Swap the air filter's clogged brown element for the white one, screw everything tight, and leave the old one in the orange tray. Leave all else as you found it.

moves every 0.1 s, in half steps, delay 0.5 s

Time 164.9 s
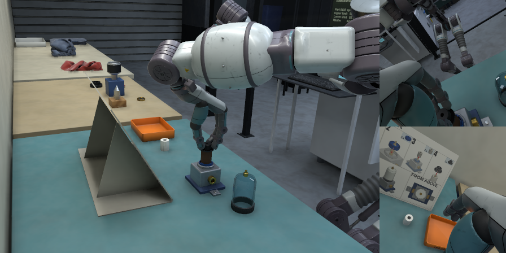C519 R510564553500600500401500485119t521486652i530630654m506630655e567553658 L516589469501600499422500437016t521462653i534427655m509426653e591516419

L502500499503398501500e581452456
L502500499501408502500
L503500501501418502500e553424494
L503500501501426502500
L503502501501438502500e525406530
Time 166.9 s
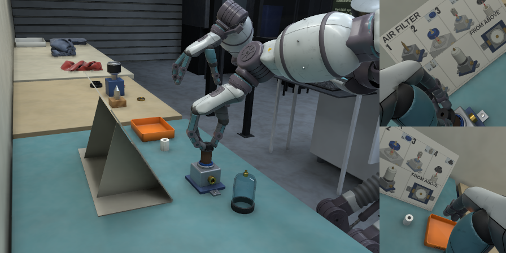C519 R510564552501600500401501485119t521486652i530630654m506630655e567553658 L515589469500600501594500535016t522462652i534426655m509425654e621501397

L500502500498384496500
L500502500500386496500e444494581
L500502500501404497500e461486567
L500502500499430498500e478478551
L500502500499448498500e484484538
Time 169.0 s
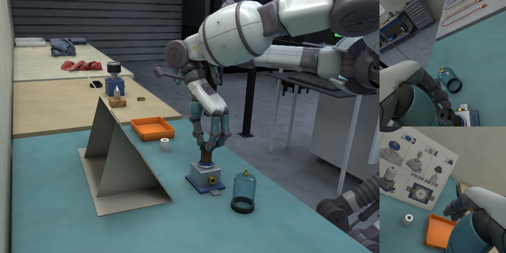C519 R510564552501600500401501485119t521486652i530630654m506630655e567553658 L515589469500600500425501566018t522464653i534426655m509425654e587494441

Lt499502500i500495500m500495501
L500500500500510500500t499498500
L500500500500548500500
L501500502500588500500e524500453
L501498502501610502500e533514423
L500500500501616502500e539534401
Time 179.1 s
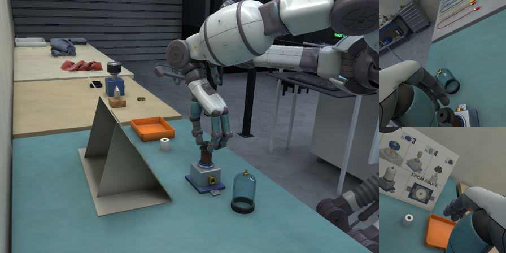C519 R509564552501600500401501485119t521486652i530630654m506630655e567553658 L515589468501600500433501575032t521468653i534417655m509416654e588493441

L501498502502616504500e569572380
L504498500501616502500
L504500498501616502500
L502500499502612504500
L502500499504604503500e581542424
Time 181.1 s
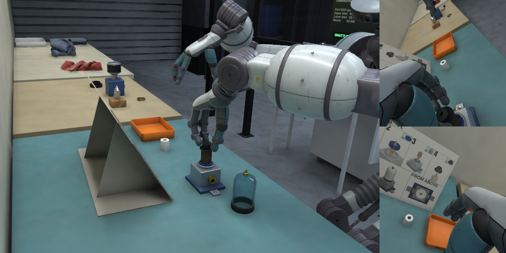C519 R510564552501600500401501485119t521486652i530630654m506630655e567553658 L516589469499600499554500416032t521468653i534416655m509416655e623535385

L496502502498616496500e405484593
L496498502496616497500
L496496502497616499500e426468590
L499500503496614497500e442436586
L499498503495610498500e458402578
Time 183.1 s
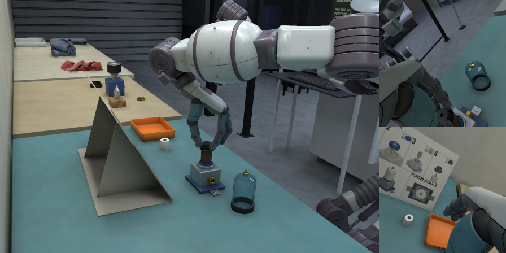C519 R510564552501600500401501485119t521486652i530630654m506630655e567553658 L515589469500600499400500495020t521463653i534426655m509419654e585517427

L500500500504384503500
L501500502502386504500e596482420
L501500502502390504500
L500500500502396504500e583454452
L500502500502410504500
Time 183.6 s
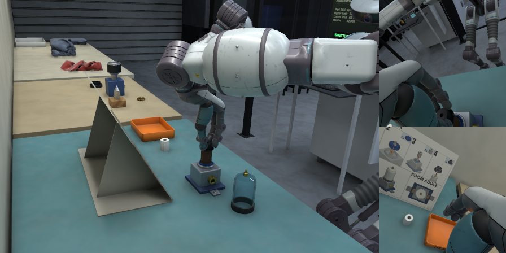C519 R510564553500600500401500485119t521486652i530630654m506630655e567553658 L516589469501600499449499414019t521462653i535427655m509419655e597521409

L500502500501420502500e553432489
L500502500501426502500
L500502500499434503500
L502502499498442501500
L500502500498446501500e509434529
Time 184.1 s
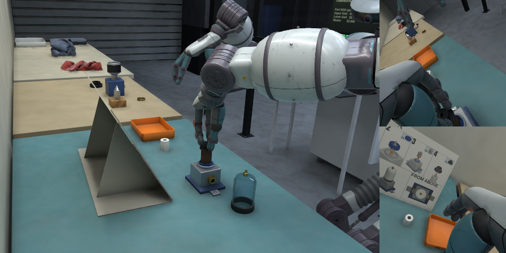C519 R510564553501600500401501485119t521486652i530630654m506630655e567553658 L516589469501600499533499405019t521462653i535427655m509418655e618517392

L500502500498446501500e505456522
L500502500498444501500e500480512
L500502500499442498500e491502505
L499502498499440498500e486518499
L499502498497438499500e476532497
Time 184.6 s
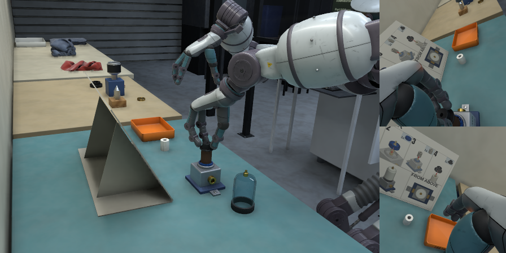C519 R510564553501600500401501485119t521486652i530630654m506630655e567553658 L516589469500600501584500446018t521461653i535427655m509418655e627499394

L499502498497424499500e460546501
L499502498499406498500e439566509
L499502498499394498500e418580522
L499502498499388498500e406566545
L499502498499386498500
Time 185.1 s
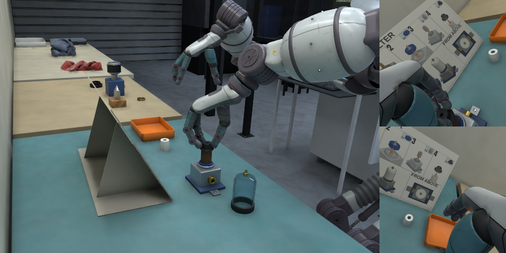C519 R510564553501600500401501485119t521486652i530630654m506630655e567553658 L516589470500600501600501492018t521461653i535427655m509418655e627496396

L501502497500384496500e411496587
L501502497500384496500e419482594
L501502497500384496500e428488589
L502502499500386496500e438486586
L502504499500388496500e450468589
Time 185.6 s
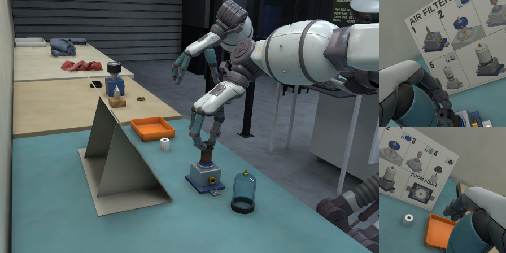C519 R509564553501600500401501485119t521486652i530630654m506630655e567553658 L515589469499600501572500569018t522461653i535427655m509419655e612511399

L502502499498408496500e467466573
L502502499499436498500
L502502499502454499500
L502502499502460499500e491488525
L503504501502460499500e497440557
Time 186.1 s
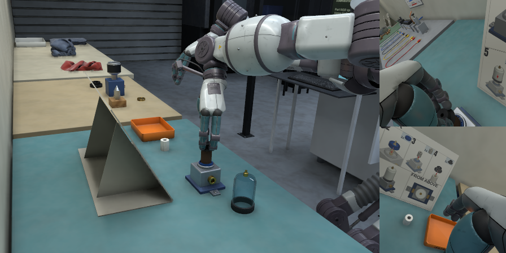C519 R509564552501600500401501485119t521486652i530630654m506630655e567553658 L515589469499600501481499598018t523462653i535427655m509419655e593509419

L501502502502466499500e504412578
L501502502503480501500
Lt500481494m499508497e503476521
hold
hold
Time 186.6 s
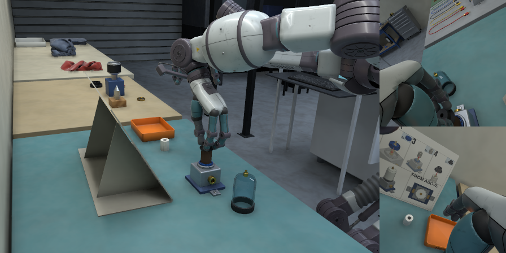C519 R510564552501600500401501485119t521486652i530630654m506630655e567553658 L515589469500600499434501575018t522462653i535428655m509420655e587505431

Lt500484495i498508497m500507497
Lt500493498i499503499m500503499
L503502501t500501500i500499500m500499500
hold
Lt500501500i500499500
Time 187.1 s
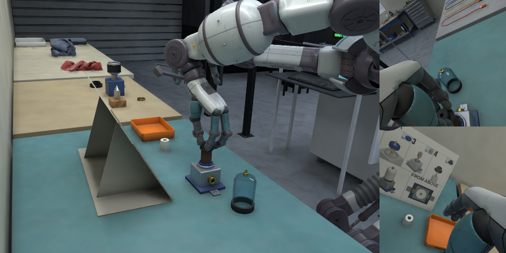C519 R510564552501600500401501485119t521486652i530630654m506630655e567553658 L515588468500600500425500566018t522462653i534427655m508419655e587493441

L500500500500500500500i500499500m500498500
Lt500502500i500497500m500497500
Lt499505500i500493500m500495500
Lt499505500i500491500m500497500
Lt499502500i499494500m500499500
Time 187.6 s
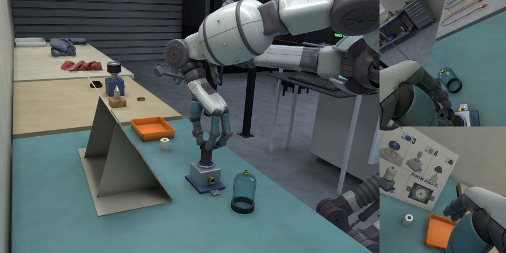C519 R510564552501600500401501485119t521486652i530630654m506630655e567553658 L515589469500600500425500566021t523464653i534426655m509419655e587493441

L500500500500504500500m500502500
L501500502500536500500t500499500
L501500502500578500500t500499500e520498462
L501500502500608500500e530516426
L500500500501616502500e538534402
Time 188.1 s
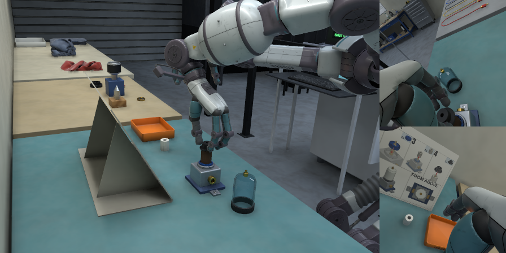C519 R510564552501600500401501485119t521486652i530630654m506630655e567553658 L515589469500600500425500566033t522469653i534418655m509414655e587493441

L500500500501616502500e544548389
L501500502501616502500e553554384
L503500501499616503500e563562381
L503500501501616502500e571576379
L503498501502616504500
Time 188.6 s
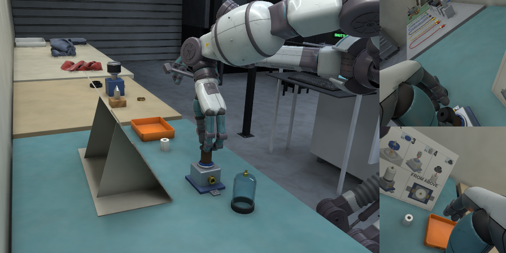C519 R510564553501600500401501485119t521486652i530630654m506630655e567553658 L515589469501600500470500595032t522468653i533417655m509416655e591494434

L502500499504614503500
L504500498502610504500e586538416
L504500498503604501500
L502498499503596501500
L500500500503586501500e549530460
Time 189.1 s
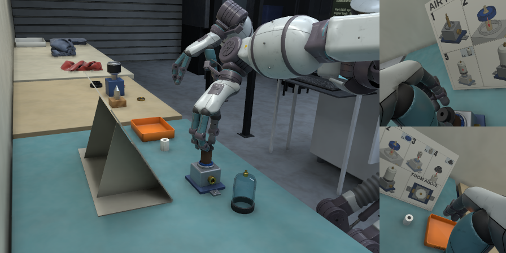C519 R510564553501600500401501485119t521486652i530630654m506630655e567553658 L515589470502600499563500577031t522468653i533417655m509416655e604508408

L499500498504580503500
L499500498504576500500
L501500497504574500500
L500500500503574501500e499550489
L499500498503574501500e486574492
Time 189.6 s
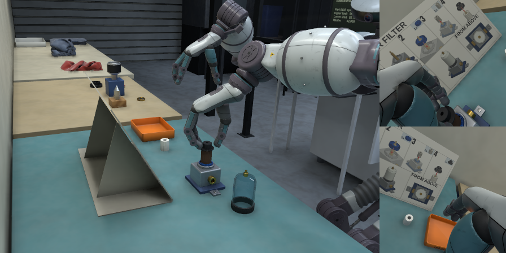C519 R510564553500600500401500485119t521486652i530630654m506630655e567553658 L516589469501600498600499499031t522468653i533417655m509416655e622518389

L499500498502576499500
L500502496502578499500
L499502498501582497500
L499500498501590497500
L498500501501598497500e423528551
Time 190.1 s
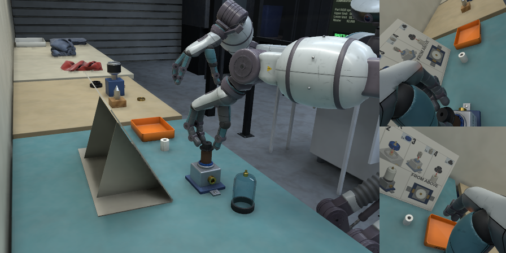C519 R510564552500600500401500485119t521486652i530630654m506630655e567553658 L516588469499600499579500439031t522468653i533417655m509416655e627526384

L498502501499608498500
L497502499499614498500e404506580
L496498502498616496500e406488590
L498500501496616497500e409484593
L499500503496616497500e420484592
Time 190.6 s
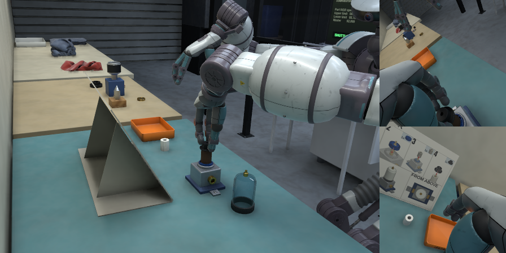C519 R510564552500600500401500485119t521486652i530630654m506630655e567553658 L516588469499600500520500402031t522468653i533416655m509416655e617539388

L496502502496616497500e431458590
L495496503495612498500e449424582
Re500500500 L499498503495608498500t500499500i500502500m500502500e464394579
L501498502496608500500t500495500i500505500m500505500e479386571
L498492501496610500500i500506500m500505500e490396560
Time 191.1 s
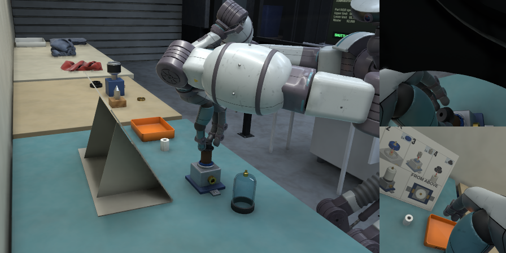C519 R510564553501600500401501485119t521486652i530630654m506630655e567553658 L516589468498600501431500428031t522468653i533416655m509416655e596540405

L501500502496580500500t500495500i500506500m500501500e497440536
L498500501497538499500t500499500i500506500
Lt499500500i500506500
L499502498498498501500t499499499i500502499m500501499
L502500499498464501500t500493498i500503498m500504498
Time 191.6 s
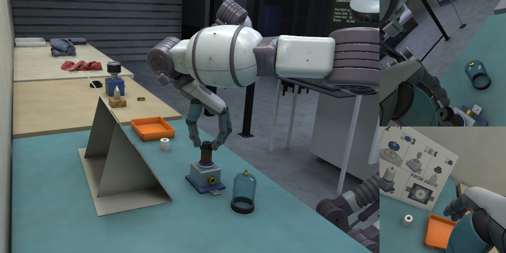C519 R509564553501600500401501485119t521486652i530630654m506630655e567553658 L515589469499600502401499515026t522465653i533420655m509418655e585522424

L503500501500422500500t502487497i499504498m500507498e504512486
L502500499502394499500t502484496i499506498m500508498
L502500499502386499500t502483495i498508497m500508497e523514455
L502502499503384501500t501482494i498509497m500510496e539508438
L502502499503384501500t502481494
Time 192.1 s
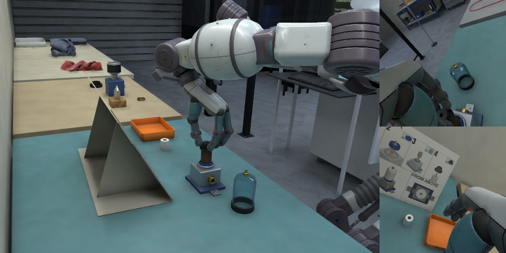C519 R510564552501600500401501485119t521486652i530630654m506630655e567553658 L515589468500600500408500538021t521464653i534426655m509419655e585515428

L502502499503384501500e567522406
L502502499503384501500e579538395
L502502499504384503500i498509497m499505499
L502502499502384504500
L501502502502386504500e597476424
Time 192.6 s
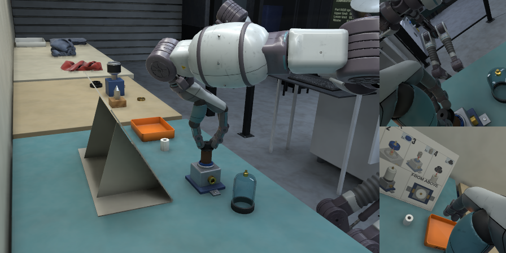C519 R510564552501600500401501485119t521486652i530630654m506630655e567553658 L516589469500600499413499450019t521462653i534426654m509419655e589518421

L501502502502390504500
L501502502502400504500e579454457
L500502500502414504500e564442476
L500502500502422504500
L500502500500430504500e536418512
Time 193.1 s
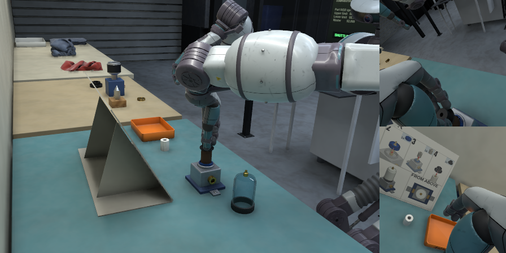C519 R510564552500600500401500485119t521486652i530630654m506630655e567553658 L516588469502600498494499400016t521461653i534426654m508423654e607522399

L500504500499438503500
L500504500498444501500e515422531
L500502500498444501500e507446526
L500502500498444501500e502466520
L500504500497444499500e495486512
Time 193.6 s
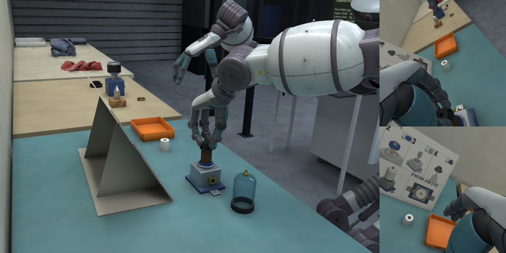C519 R510564553501600500401501485119t521486652i530630654m506630655e567553658 L516588469501600501567500426016t521461653i534426654m508423654e624509391

L499502498497442499500e489506504
L499502498497440499500e481524499
L499504498497432499500e471536497
L497504499499416498500e450554505
L497502499499402498500e430570513
